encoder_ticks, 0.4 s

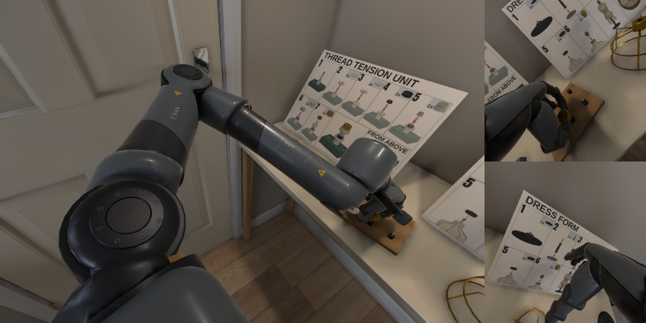R joints 95 67 -66 94 -108 95 -107, 592 -162 227, 0 0 -100, 88 -48 0, 96, tips 17 -13 122, 29 106 123, 6 107 125, -18 107 121. L joints 78 70 -86 131 48 -59 75, 525 69 36, -1 -1 -100, -95 31 1, 9, tips 17 -28 107, 25 -63 109, 6 -45 64, -13 -42 57. Torso joints 469. Camera 106 63 471, 49 55 -67, 75 -66 0
3129,2810,1297,3119,814,3132,834,96,17,-13,122,29,106,123,6,107,125,-18,107,121,2932,2842,1074,3542,2593,1381,2902,9,17,-28,107,25,-63,109,6,-45,64,-13,-42,57,469

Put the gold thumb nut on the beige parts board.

3129,2810,1297,3119,814,3133,835,96,17,-13,122,29,106,124,6,107,125,-18,107,121,2924,2832,1070,3532,2581,1384,2906,0,18,-33,106,24,-56,106,6,-45,64,-13,-41,57,469
